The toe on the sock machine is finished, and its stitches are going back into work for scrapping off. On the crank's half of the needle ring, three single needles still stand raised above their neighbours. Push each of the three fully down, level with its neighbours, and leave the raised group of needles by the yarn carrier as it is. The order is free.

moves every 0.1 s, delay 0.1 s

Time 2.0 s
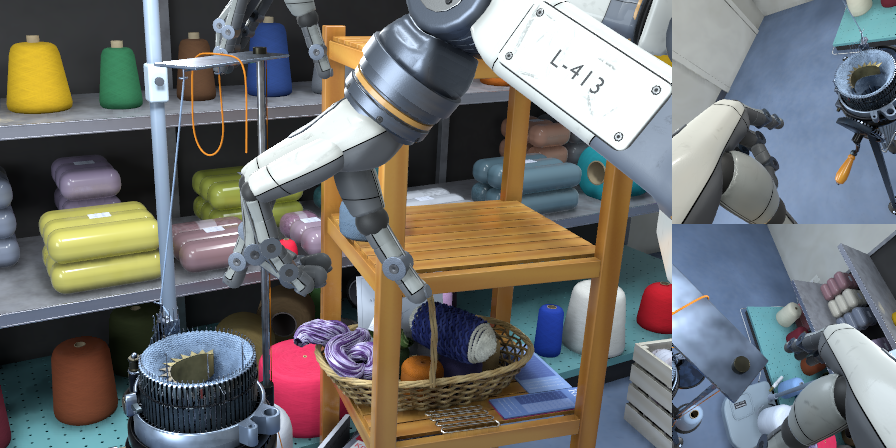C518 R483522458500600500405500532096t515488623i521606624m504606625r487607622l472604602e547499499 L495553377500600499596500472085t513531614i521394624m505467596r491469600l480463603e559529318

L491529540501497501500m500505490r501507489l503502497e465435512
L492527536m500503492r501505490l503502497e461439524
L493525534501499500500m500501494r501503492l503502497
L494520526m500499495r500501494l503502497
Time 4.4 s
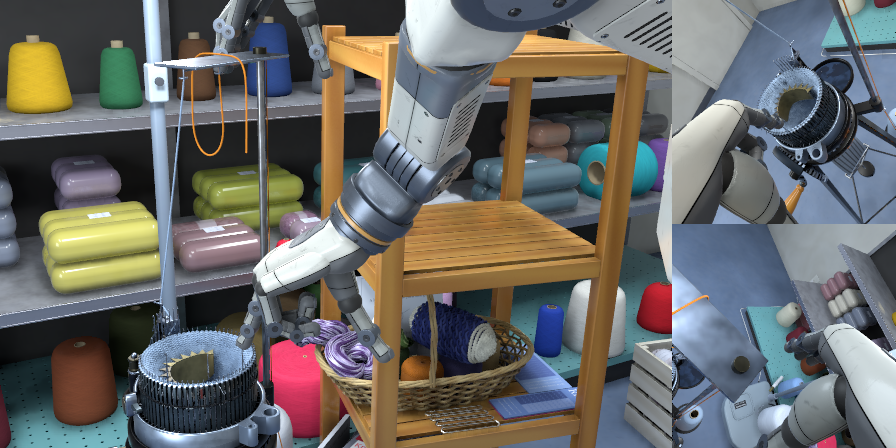C518 R483522458500600500405500532096t515488623i521606624m504606625r487607622l472604602e547499500 L493583409500600500597500477088t513531614i521394624m505460564r491465561l483473580e522493348

L500511499l502500496
L500509499l501500496
L500505500l501499496
L500502500l501499496
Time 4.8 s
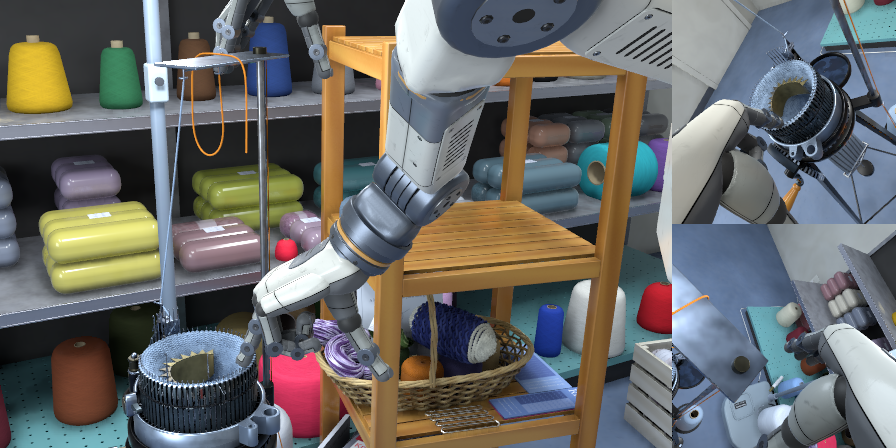C518 R483522458500600500405500532096t515488623i521606624m504606625r487607622l472604602e547499500 L493587409500600500597500477089t513531614i521394624m505460564r490463558l483473576e520497349

Ll501499496
Ll501499496
L501500500l501499496
L500494500l501499496
L500487499l501499496
L497482497l501499496
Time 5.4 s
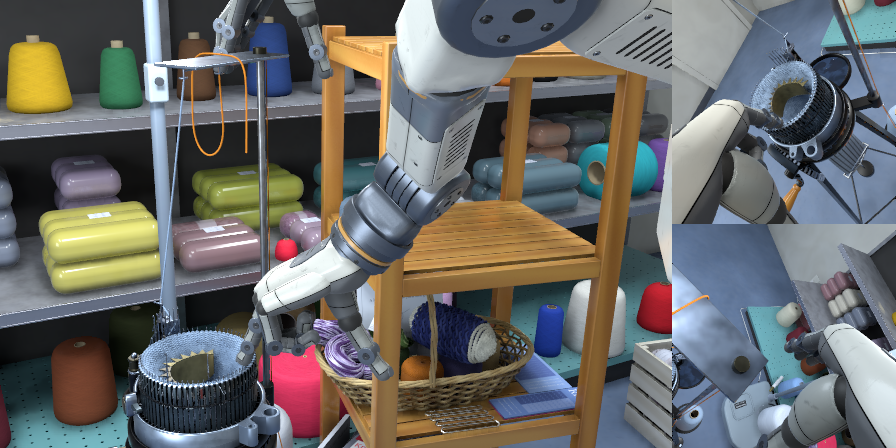C518 R483522458500600500405500532096t515488623i521606624m504606625r487607622l472604602e547499500 L493586409500600500597500477089t513531614i521394624m505460564r490462559l482472570e520496349

L494481495l501499496
L490483492l501498496
L488487489
L488495489l501498497
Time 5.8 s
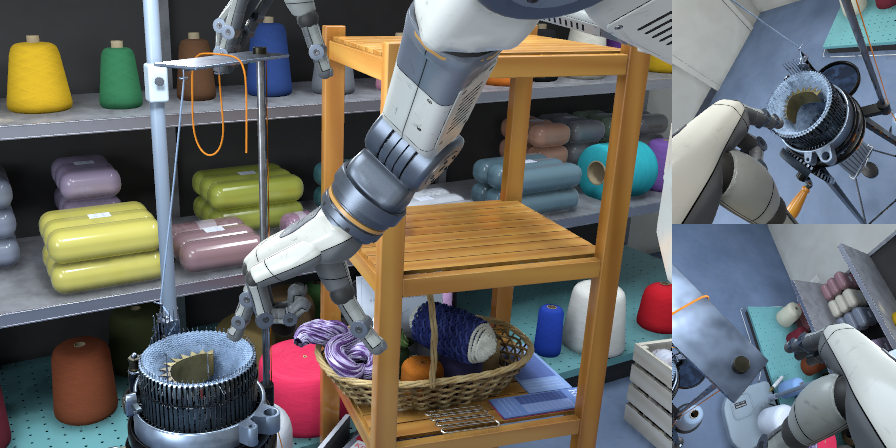C518 R483522458500600500405500532096t515488623i521606624m504606625r487607622l472604602e547499500 L491579407500600500597500477089t513531614i521394624m505460564r490463559l482470565e524491346

L489501490l500498497
L493507493l500498497
L497510497l500498497
L499512499l500498497
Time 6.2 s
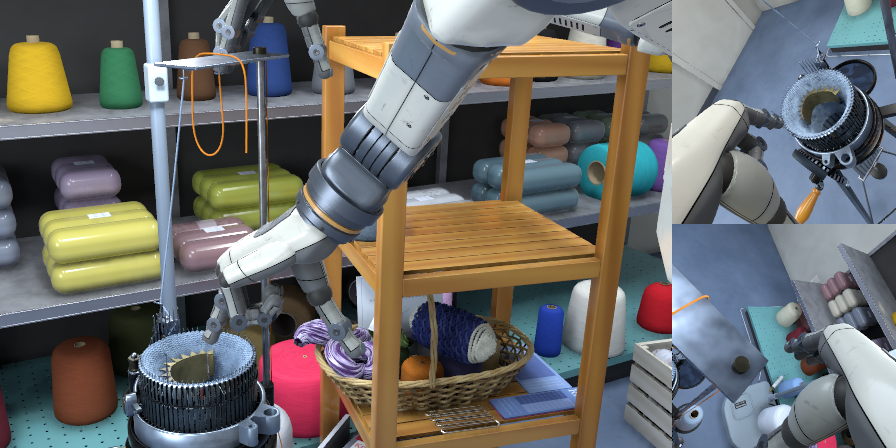C518 R483522458500600500405500532096t515488623i521606624m504606625r487607622l472604602e547499500 L486578403500600500597500477089t513531614i521394624m505460564r490462559l481468561e526491343

L500512500l500498497
L500512500l500498497e494505507
L500512500l500498497e494502508
L500511500l500498497e495502506
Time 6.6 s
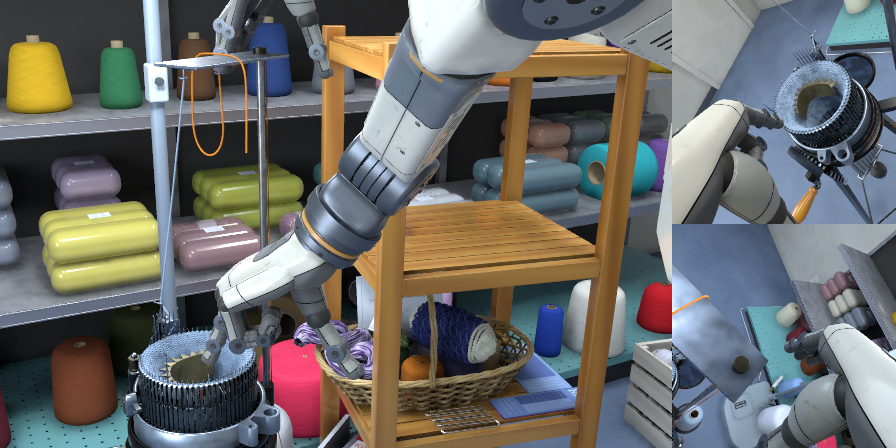C518 R483522458500600500405500532096t515488623i521606624m504606625r487607622l472604602e547499500 L486584403500600500597500477089t513531614i521394624m505460564r490462559l480466558e524494344

L500510500l500498498e495503506
L500506500l500498498e497501504
hold
hold
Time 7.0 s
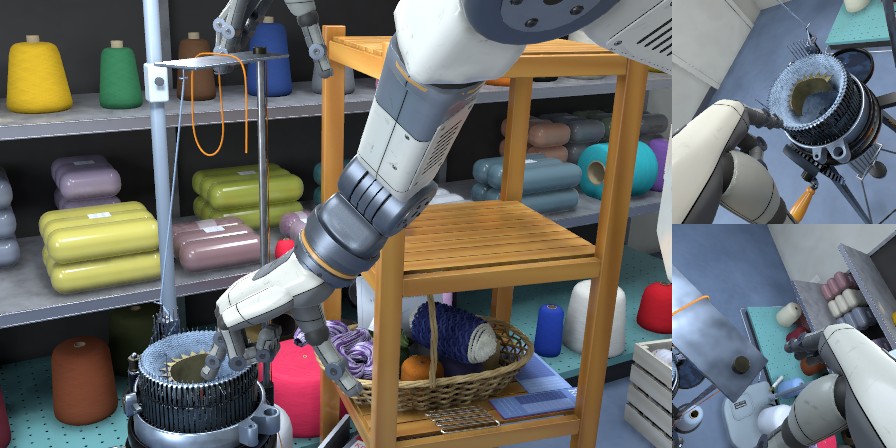C518 R483522458500600500405500532096t515488623i521606624m504606625r487607622l472604602e547499500 L486587403500600500597500477089t513531614i521393624m505460564r490463559l479463555e523495347

hold
L501494500
L500486500
L496481500
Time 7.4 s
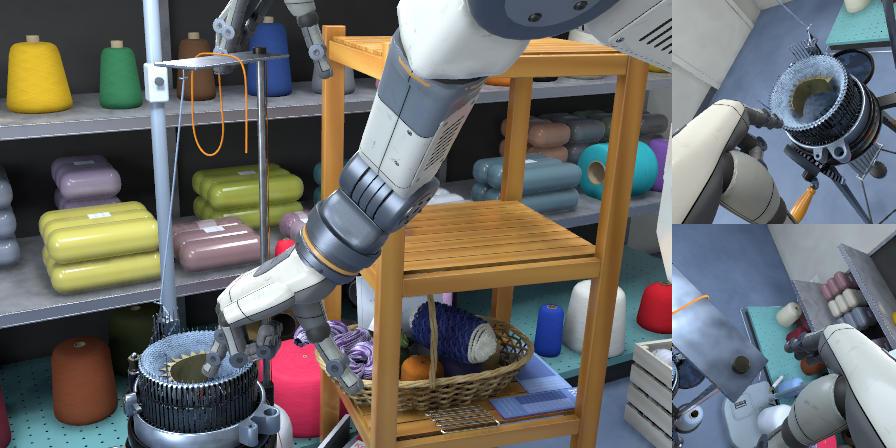C518 R483522458500600500405500532096t515488623i521606624m504606625r487607622l472604602e547499500 L486586403500600500597500477089t513531614i521394624m505460564r490463559l479462554e523494346

L492481500
L487484500
L483488500
L483495499
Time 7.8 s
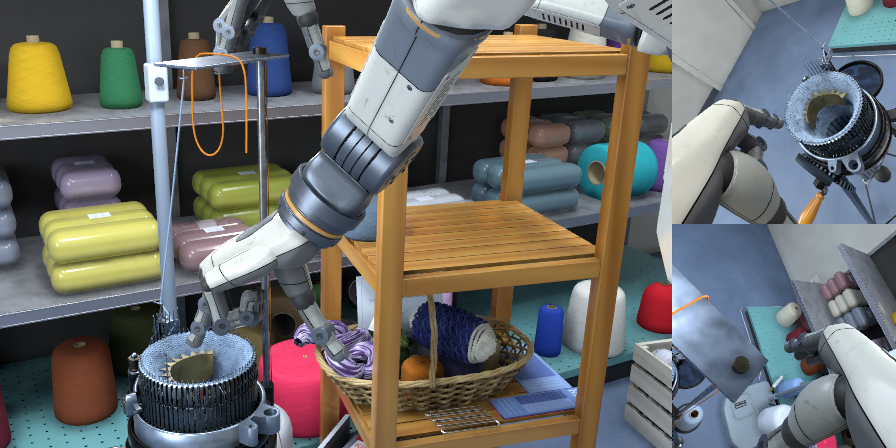C518 R483522458500600500405500532096t515488623i521606624m504606625r487607622l472604602e547499500 L482578403500600500597500477089t513531614i521394624m505460564r490463559l479462554e525488346

L486501499
L492507499
L496510500
L498511500
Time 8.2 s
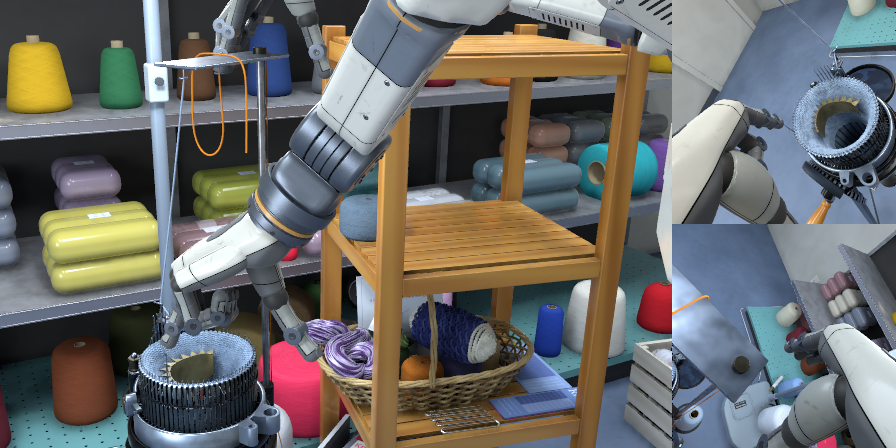C518 R483522458500600500405500532096t515488623i521606624m504606625r487607622l472604602e547499500 L477579403500600500597500477088t513531614i521394624m505460564r490463559l479462554e524488349

L500512500
L500513500
L500513500
L500511500
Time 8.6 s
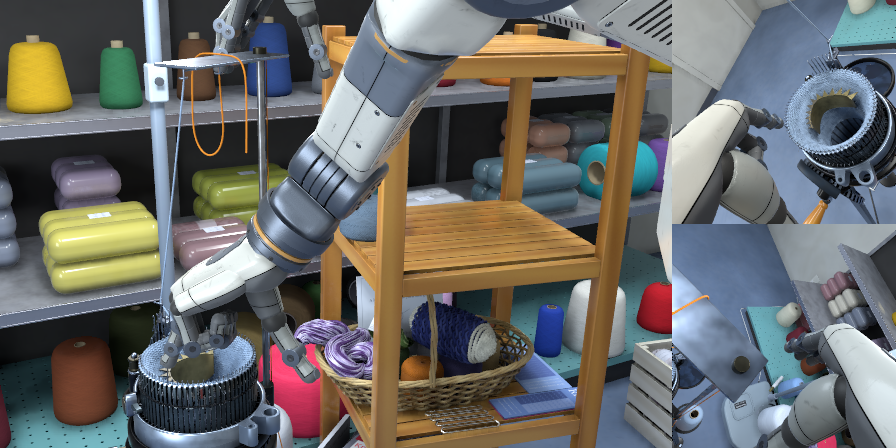C518 R483522458500600500405500532096t515488623i521606624m504606625r487607622l472604602e547499500 L476584403500600500597500477088t513531614i521394624m505460564r490463559l479462554e522492349

L500509500
L500506500
hold
L501502499
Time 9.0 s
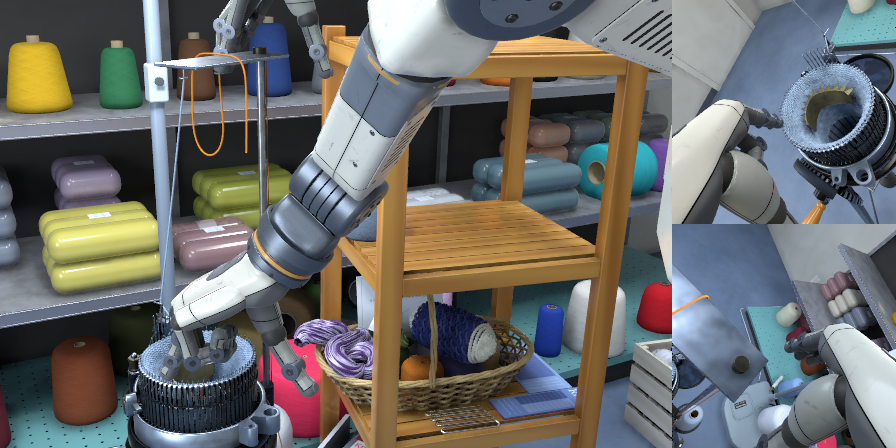C518 R483522458500600500405500532096t515488623i521606624m504606625r487607622l472604602e547499500 L476587403500600501597501477089t513531614i521393624m505460564r490463559l479462554e521494349

hold
hold
Le500505498
Le502511491
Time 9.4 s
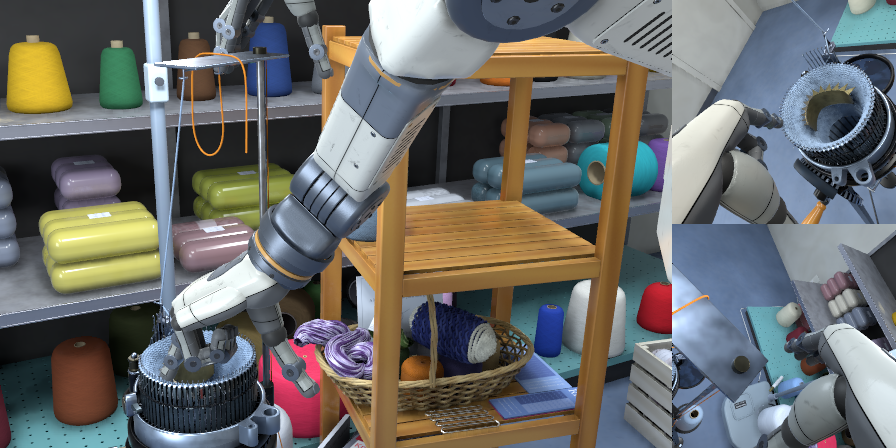C518 R483522458500600500405500532096t515488623i521606624m504606625r487607622l472604602e547499500 L476587403499600501597501477089t513531614i521393624m505460564r490463559l479462554e521495349

L500501499e503515488
L500501499499500499500e503515489
L500496498t502482510i500502501m500491538r499498534l502503525e503504494
L501487498m499444562r497462562l498482550e505492496
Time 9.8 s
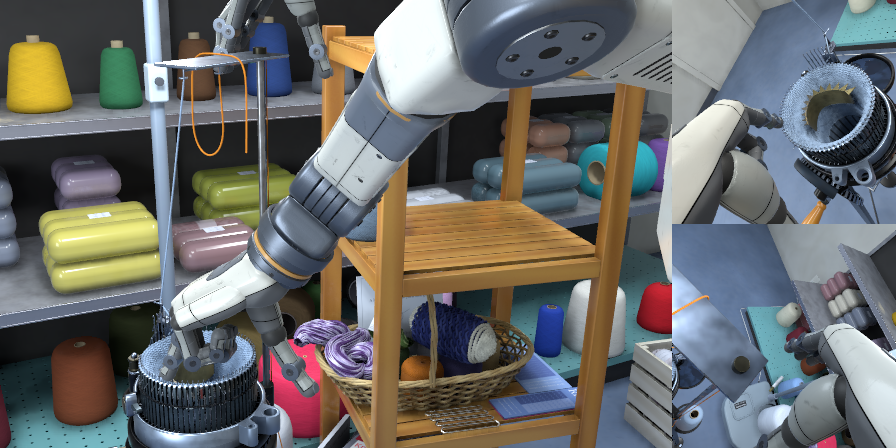C518 R483522458500600500405500532096t515488623i521606624m504606625r487607622l472604602e547499500 L476587403500600500597500477088t513530614i521393624m505461565r490463560l479463555e522500345

L503475496m500431553r495430556l493442548e511484491
L507466490500500500500i499500500m501450522r498434527l490433523e519482483
L511464483i500499500m498476500l495457501
L516469476r501489498l500484495
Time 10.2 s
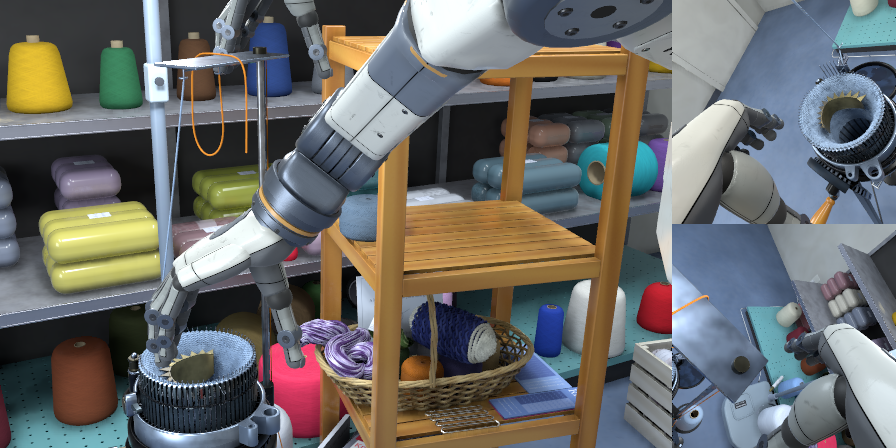C518 R483522458500600500405500532096t515488623i521606624m504606625r487607622l472604602e547499499 L478575399499600500597501477096t515512623i521395624m505401626r487399623l472407607e527495340

L519475472l501493496
L520480469
L520486470
L517492474499499499500
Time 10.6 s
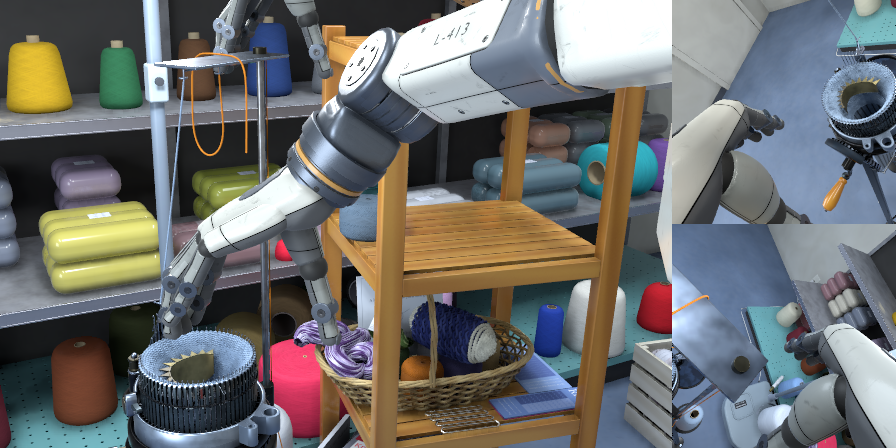C518 R483522458500600500405500532096t515488623i521606624m504606625r487607622l472604602e547499500 L486565387499600501597501477096t515512623i521396625m505394625r487394621l473399604e543499325

L515496479
L512498483499500499500
L508499486
L504500491
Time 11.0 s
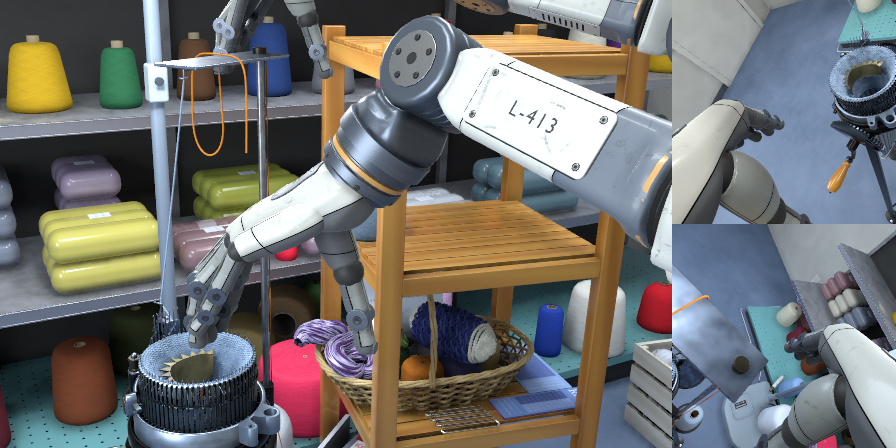C518 R483522458500600500405500532096t515488623i521606624m504606625r487607622l472604602e547499500 L492563379500600501597500476096t515512623i521396625m504394625r487394621l473399604e556527319

hold
hold
hold
hold
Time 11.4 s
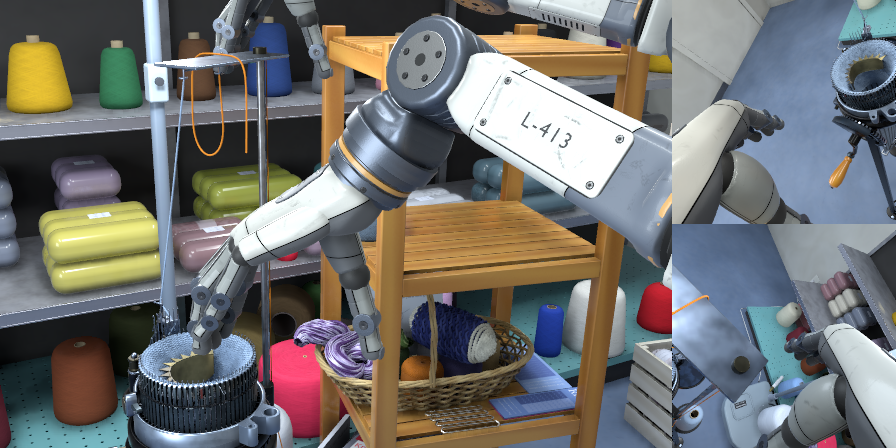C518 R483522458500600500405500532096t515488623i521606624m504606625r487607622l472604602e547499500 L493563378500600500597500476096t515512623i521396625m504394625r487394621l473399604e558531319

hold
hold
hold
hold
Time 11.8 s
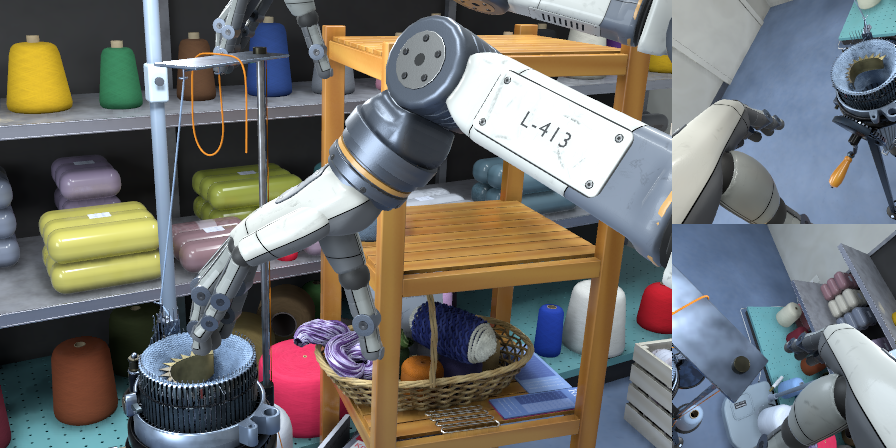C518 R483522458500600500405500532096t515488623i521606624m504606625r487607622l472604602e547499499 L493563377500600500597500477096t515512623i521396625m504394625r487394621l473399604e558530319

hold
hold
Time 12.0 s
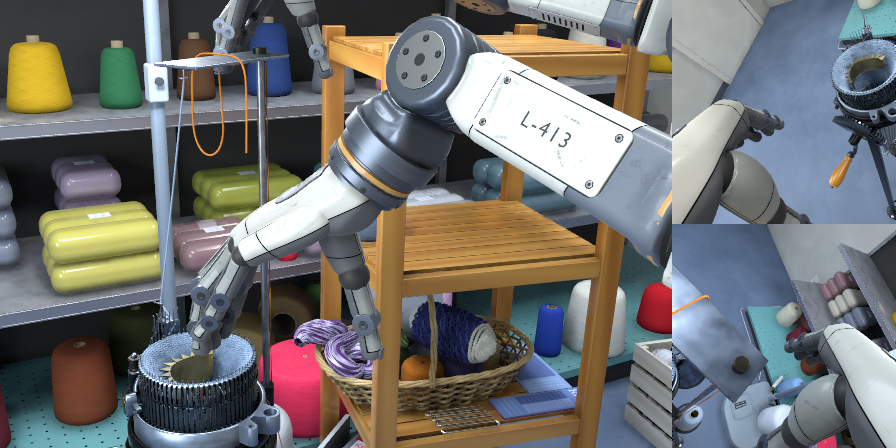C518 R483522458500600500405500532096t515488623i521606624m504606625r487607622l472604602e547499499 L493563377500600500597500477096t515512623i521396625m504394625r487394621l473399604e558530319

hold
hold
hold
hold
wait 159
done
